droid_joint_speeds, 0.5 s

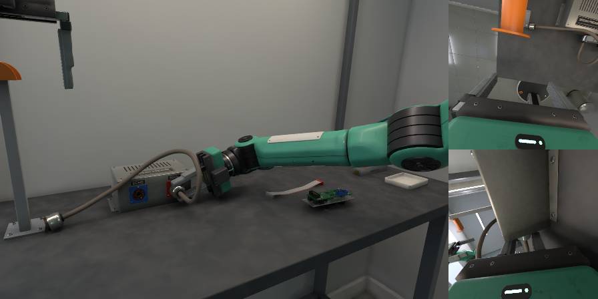R joints 57 11 -61 40 128 -65 -4, 736 27 40, -4 95 -32, 0 -32 -95, 30. L joints 98 52 -88 99 96 -98 48, 596 296 286, 0 0 -100, 0 -100 0, 110. Torso joints 695. Camera 148 242 290, 85 -48 -24, -49 -87 2

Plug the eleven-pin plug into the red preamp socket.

[-0.03, 0.03, 0.01, 0.09, -0.01, 0.09, 0.03, 0.59, 0.00, 0.00, 0.00, 0.01, 0.00, 0.00, 0.00, 0.00, 0.000]
